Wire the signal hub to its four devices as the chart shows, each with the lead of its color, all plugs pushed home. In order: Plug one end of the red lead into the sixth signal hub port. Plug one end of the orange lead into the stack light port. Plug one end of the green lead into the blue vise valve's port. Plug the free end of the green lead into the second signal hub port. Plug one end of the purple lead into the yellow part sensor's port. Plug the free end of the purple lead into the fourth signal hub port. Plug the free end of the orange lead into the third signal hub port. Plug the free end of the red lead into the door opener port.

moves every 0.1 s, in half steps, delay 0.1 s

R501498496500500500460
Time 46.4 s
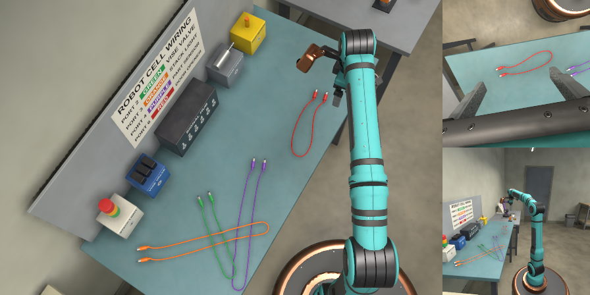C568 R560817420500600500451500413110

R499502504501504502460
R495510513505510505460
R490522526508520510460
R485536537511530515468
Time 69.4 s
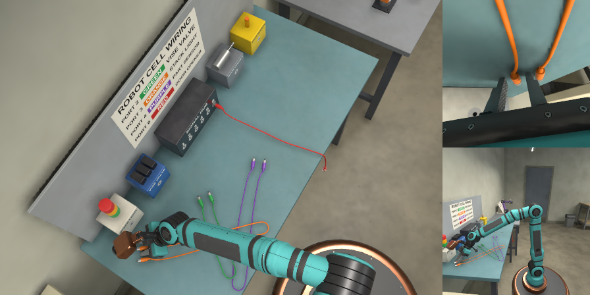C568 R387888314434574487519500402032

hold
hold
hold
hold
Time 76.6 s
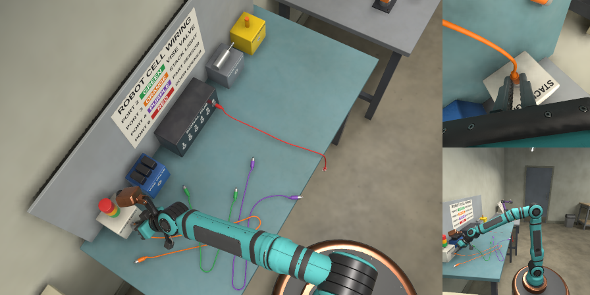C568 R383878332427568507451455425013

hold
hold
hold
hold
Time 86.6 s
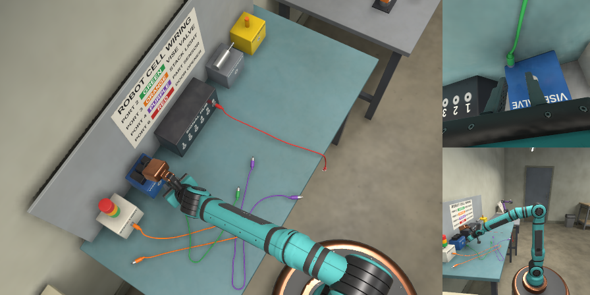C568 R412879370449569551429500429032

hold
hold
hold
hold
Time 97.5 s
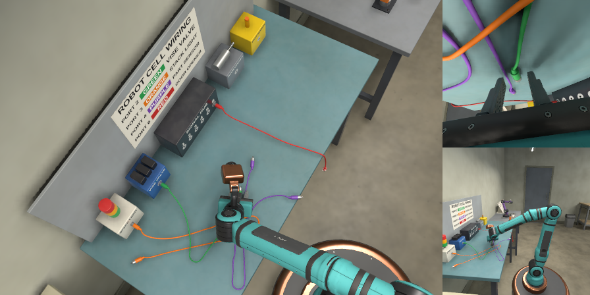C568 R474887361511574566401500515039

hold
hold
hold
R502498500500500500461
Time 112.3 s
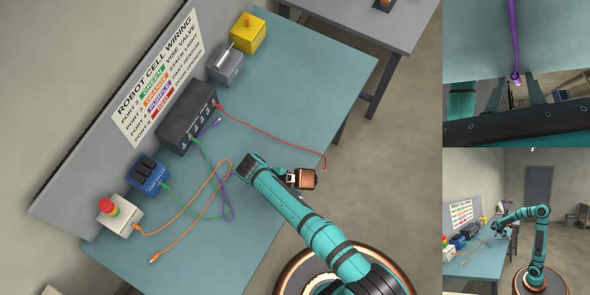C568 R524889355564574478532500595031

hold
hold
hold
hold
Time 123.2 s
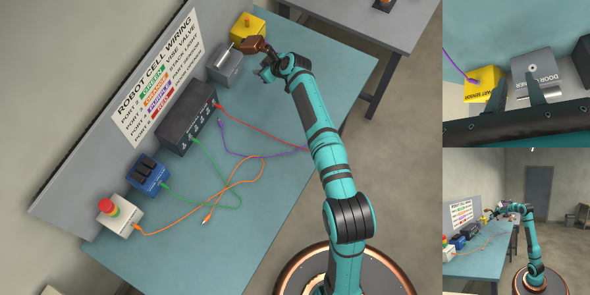C568 R493866471448572547433500426032

R427506384501516502500
R423510385501516502500
R420514388501518502500
R417518394501518502500
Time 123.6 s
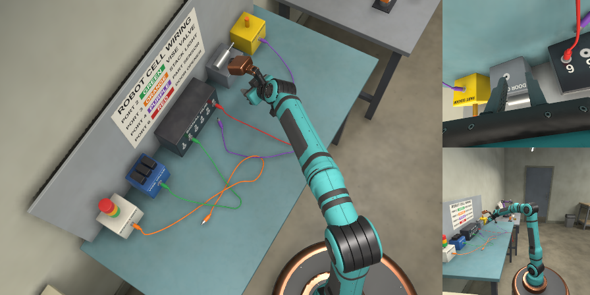C568 R482867452452571552427500432032

R413524399503516503500
R411532409503516503500
R410538421503514503500
R420542446502510500500
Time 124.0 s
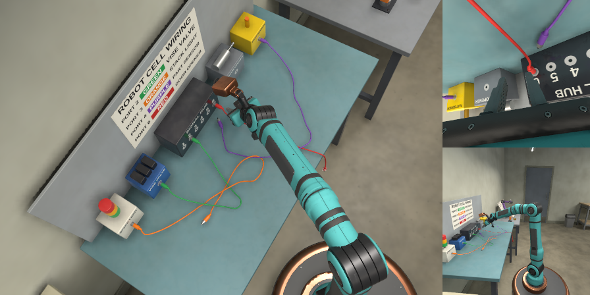C568 R468871436457569558420500440032

R438540469500506500500
R462526487
hold
R493502496
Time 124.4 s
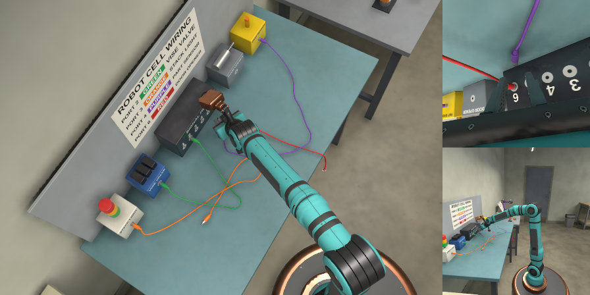C568 R457878429460569560417501444032

hold
hold
R500498498
R500508500500498500500
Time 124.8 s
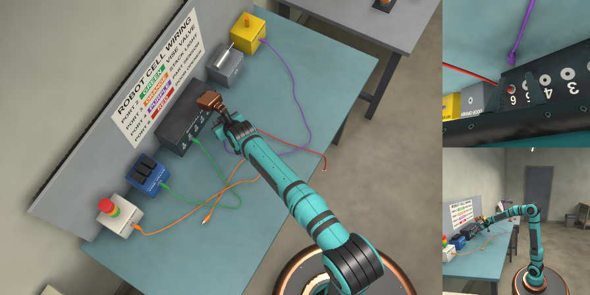C568 R456879429460569560417500444032

R500526502502492500500
R499540504502490500500
R500544502500490500500
R500538500
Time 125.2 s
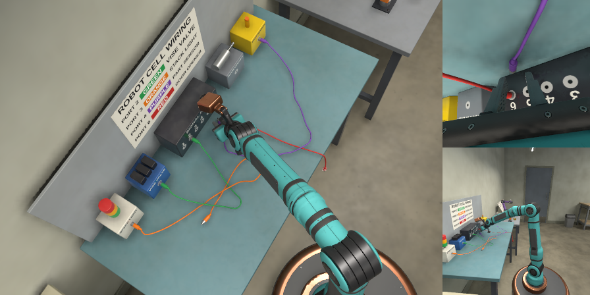C568 R456882430458569559419500441032

R500526498
R502514499
R502506499
hold
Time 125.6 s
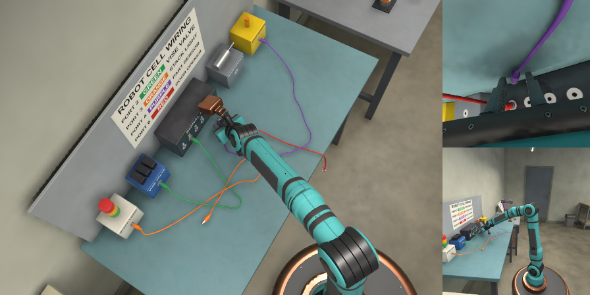C568 R456888430456569558421500439032

hold
hold
R500498498500500500468
hold
hold
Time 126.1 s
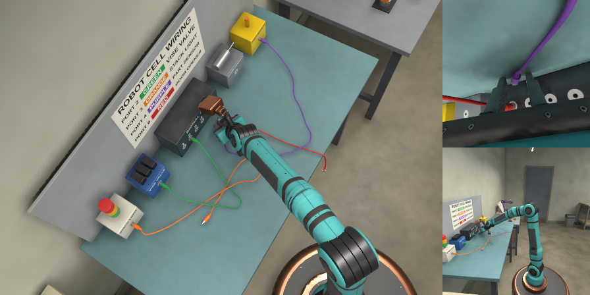C568 R456888430456569557421500439030

hold
hold
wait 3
R500484492500496500500
R499470485500490500500
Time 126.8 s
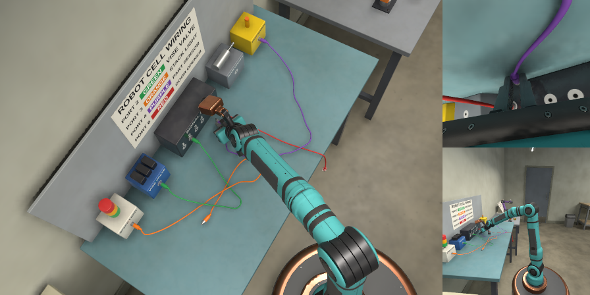C568 R456888430456569557421500439012

R496458474500480500500
R488456464498468500500
R477460459498460500500
R467464459498456500500
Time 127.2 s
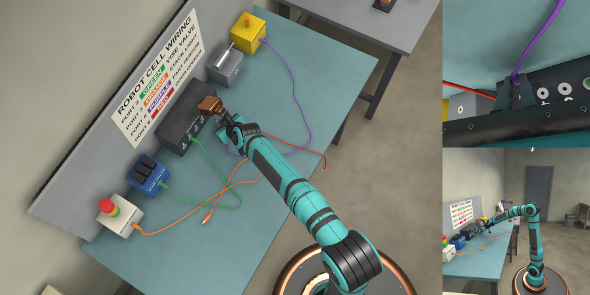C568 R455884427452570553426500432012

R462472468498462500500
R463478481500470500500
R475486492
hold
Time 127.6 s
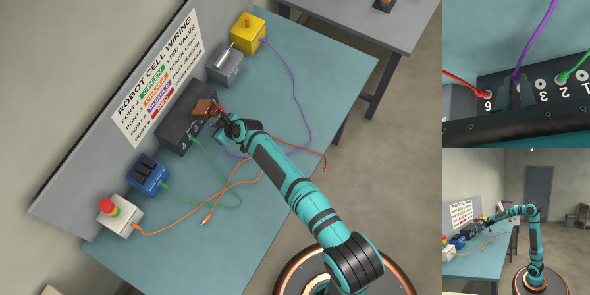C568 R450879422442570541442500418012

hold
R499496496
hold
hold
hold
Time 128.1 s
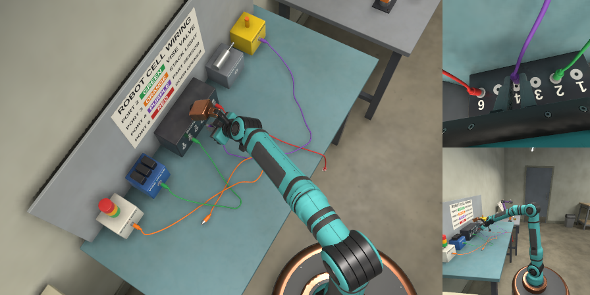C568 R448878422441570539445500416012

R498494508500498500500
R496492516500496502500
R493492519
R490494514
R487494509
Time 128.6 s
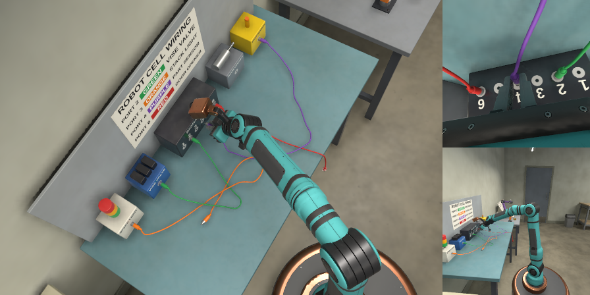C568 R447878424440570538447500416012

R486496509
R483496510
R481498512
R481498512502500500500
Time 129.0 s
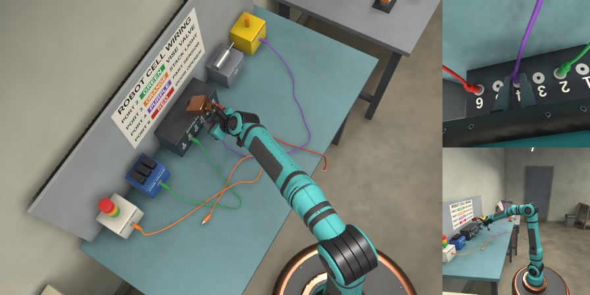C568 R445878425439570538447500415012

R481498510
hold
hold
R496498501
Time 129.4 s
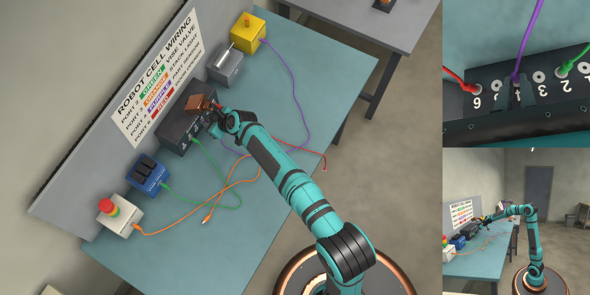C568 R444878426440571537447500415012

R503498497
hold
R503498497
hold
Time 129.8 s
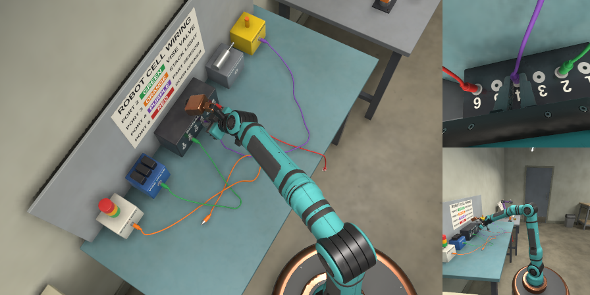C568 R444878426439570538447500415012

hold
R503498497500500500520
hold
hold
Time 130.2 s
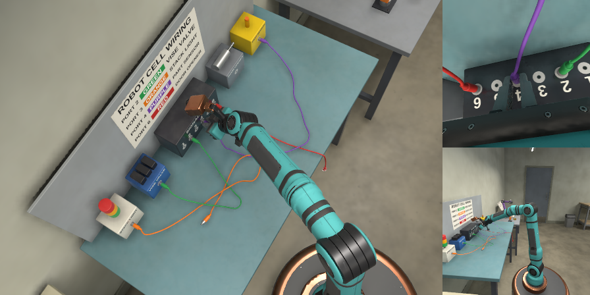C568 R444878426439569538447500415025

hold
R504488491500498500500
R511474478500496500500
R517460455500488500500
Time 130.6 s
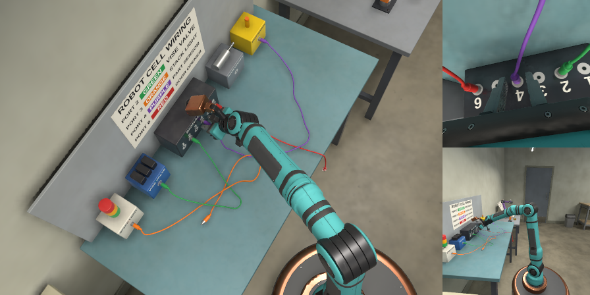C568 R445877426439570538447500415032

R519454429500474498500
R516458407499462498500
R511466394499454498500
R505474386499450498500
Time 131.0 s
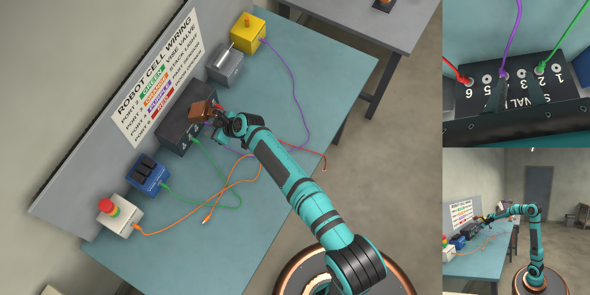C568 R448871415435570529460500409032

R500478381499448498500
R498486378499446498500
R496490378499446498500
R495496377499446498500
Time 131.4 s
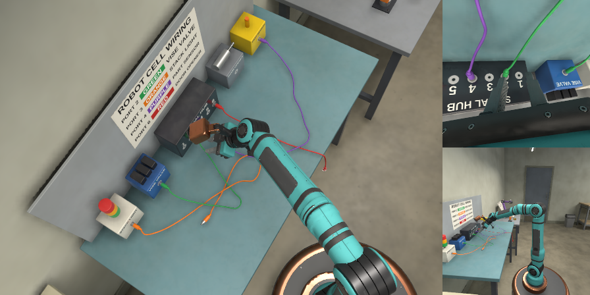C568 R448868396431571510487501401032

R493498377499446498500
R491502376499446498500
R491504376499446498500
R490506378499446498500
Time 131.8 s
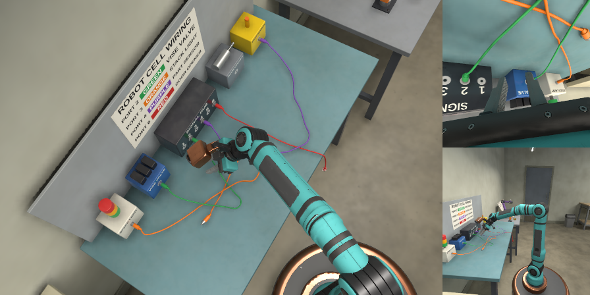C568 R447868377432572490516501401032

R490510378499446498500
R490514380499446498500
R488518380499446498500
R487524382500448498500
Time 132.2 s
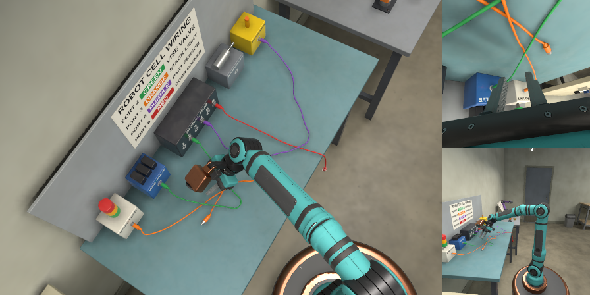C568 R445870358438573471544501410032

R489530384500448498500
R491536399500452498500
R493538424499460498500
R495534452499472498500
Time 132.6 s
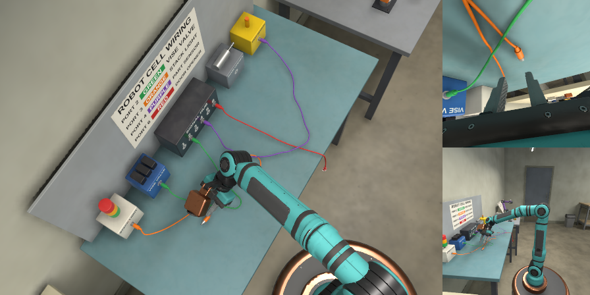C568 R443875341449574456566501425032

hold
R501510488500492500500
hold
hold
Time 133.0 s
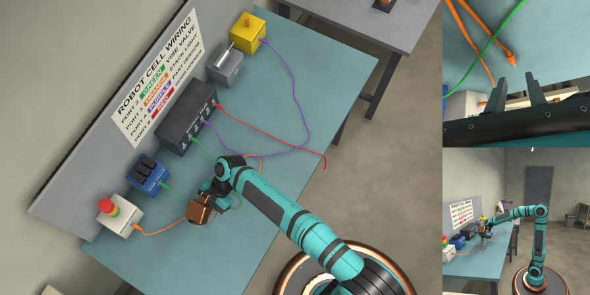C568 R443879336454574451573500432032

hold
R500518502
R501536504
R501546504
R501544502
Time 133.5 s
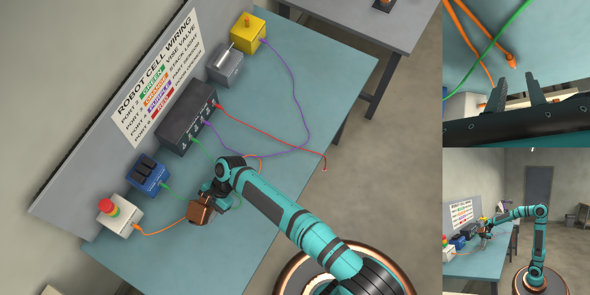C568 R443881337454574451573500432032

R502532500
R502522500
R500512500
hold
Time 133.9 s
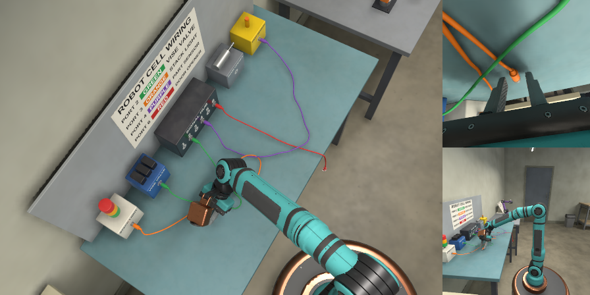C568 R443887337454574451573500432032

R500500498
hold
R502498499500500500468
hold
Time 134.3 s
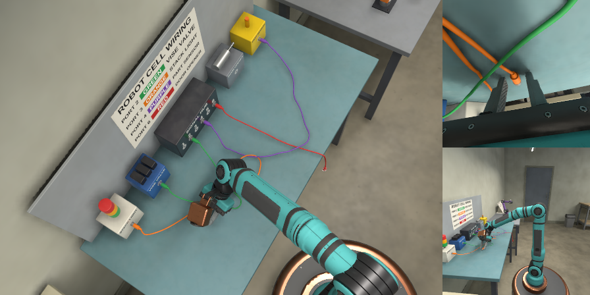C568 R443888337454574451573500432032

R500498498
hold
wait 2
R515482489
R532470477
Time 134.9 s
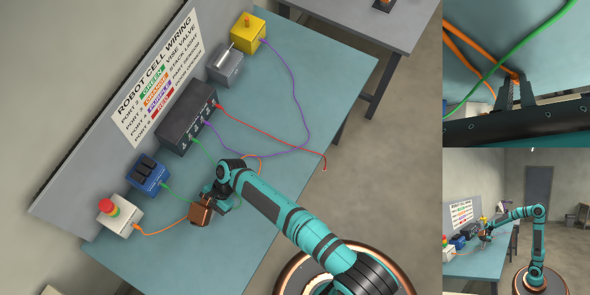C568 R443888337454574451573500432012

R566462458
R593466446
R617472442
R630478445
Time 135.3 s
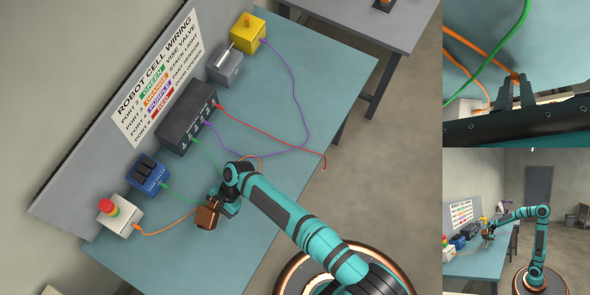C568 R451884332454574451573500432012

R637480459500508498500
R639476476500516498500
R638466498500528498500
R631454521500536498500
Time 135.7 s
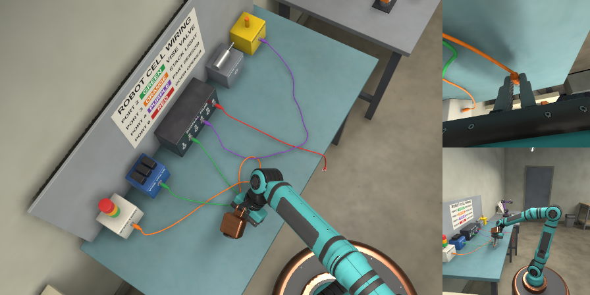C568 R472880326452574453571501429012

R614442548500544498500
R592432571500548498500
R557426596501550496500
R526422613501550496500
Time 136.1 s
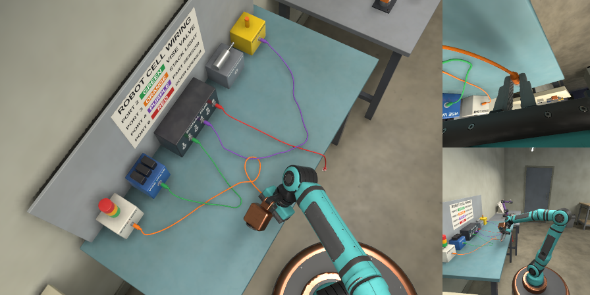C568 R491872332443574464554501416012

R492426626500550498500
R470434633500550500500
R451448636502550500500
R438462639502550500500
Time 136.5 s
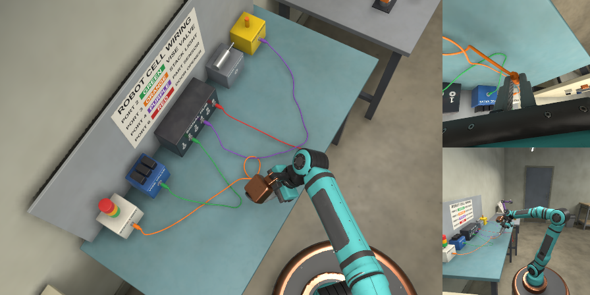C568 R492860350437575480529499404012

R428480637502552500500
R421496633502552500500
R418512628502552500500
R415526624502552500500
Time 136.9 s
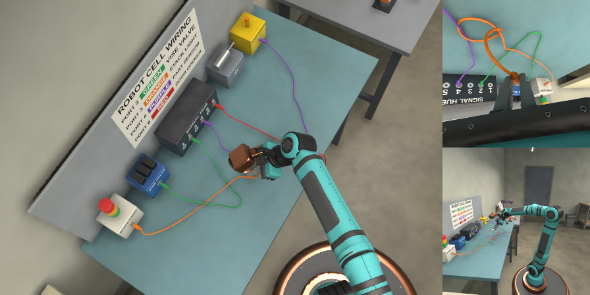C568 R482857372435576498502499400012

R412540619502554500500
R409550612504554501500
R407558605504552501500
R404562598504550501500
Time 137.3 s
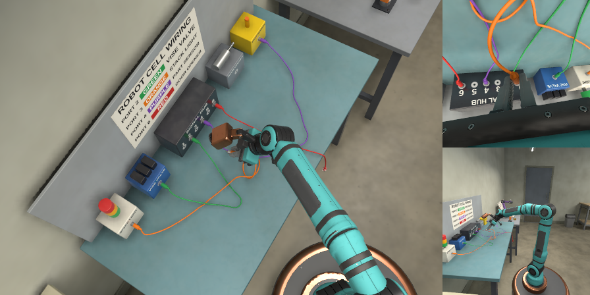C568 R468862391437576517473499404012

R402564592502544500500
R402562583502536500500
R411552569
R428540553502512500500
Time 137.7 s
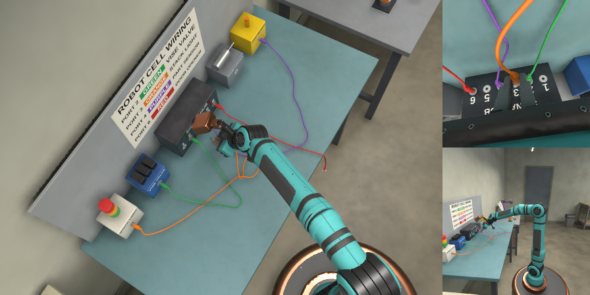C568 R452873406444576532450500413012

R453522532
R476510515
hold
hold
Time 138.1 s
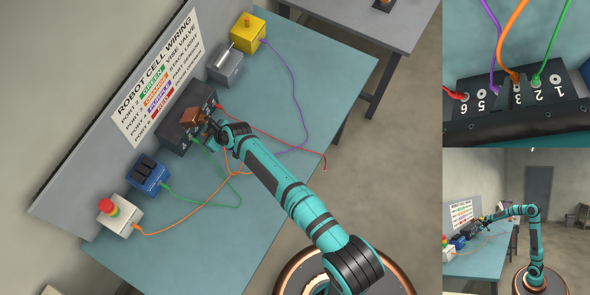C568 R443878413446576535446500416012

R498498500
hold
hold
R496496507
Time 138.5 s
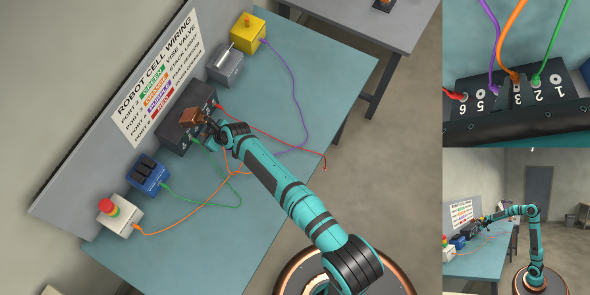C568 R443878413446576535446500416012

R494494517500502500500
R491494519
R490496514
R487496509
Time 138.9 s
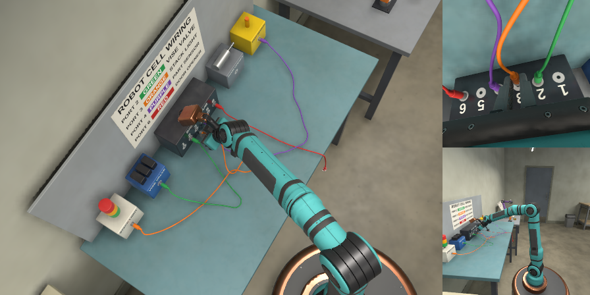C568 R442878415446576536445500416012

R486496509
R481496510
R481498512
R481498512
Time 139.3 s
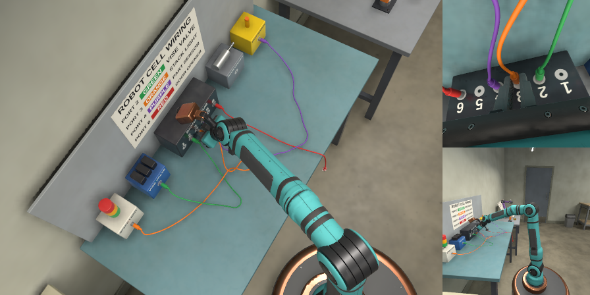C568 R440878417446576536445500417012

R483498510
R488498507
hold
hold
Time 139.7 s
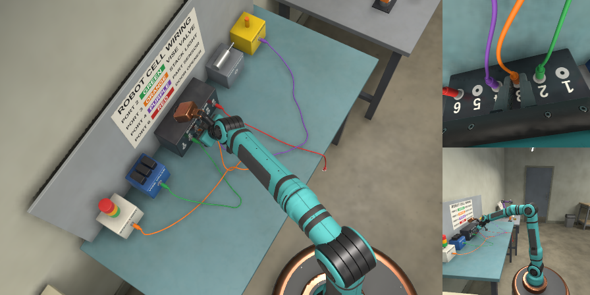C568 R439878418447577535445500417012

R495498503
R502498499
R503498497
hold
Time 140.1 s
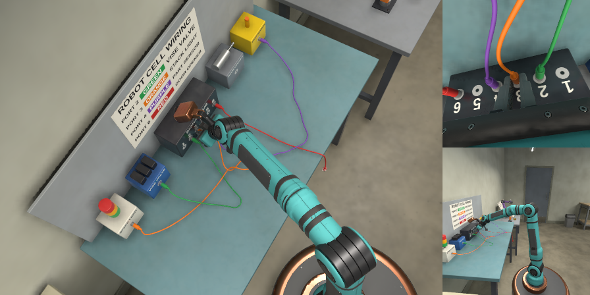C568 R439878418446577535445500417012

hold
hold
R500498498502500500520
hold
hold
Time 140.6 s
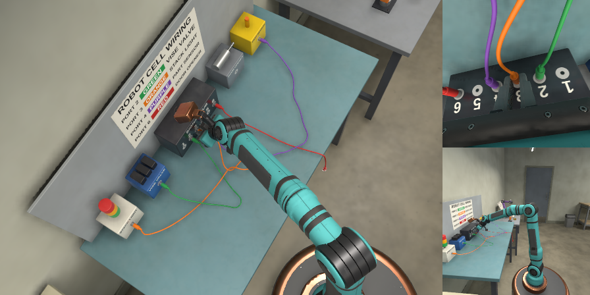C568 R439878418446576536445500417018

hold
R508486492
R516468483
R531448474495504503500
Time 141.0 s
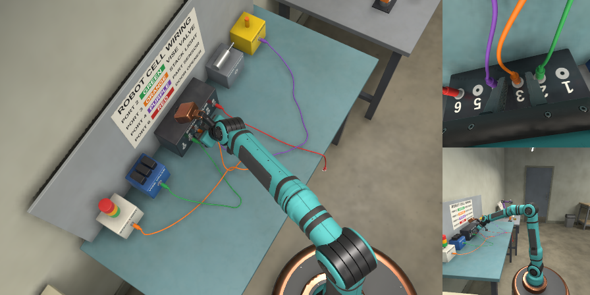C568 R439877417446576536445501417032

R547432466488512505500
R563426462479522509500
R575428461473530510500
R585436463469534511500
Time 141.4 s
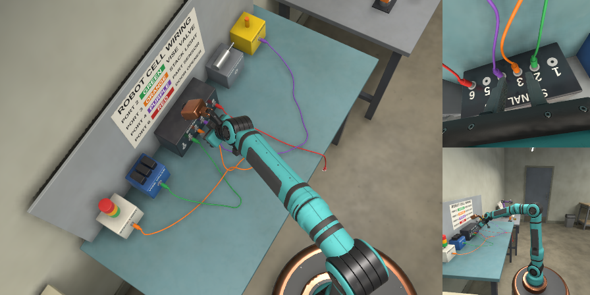C568 R447867413446577535439493421032

R593446465466536512500
R596454468466536512500
R600460469466536512500
R604468471466536512500
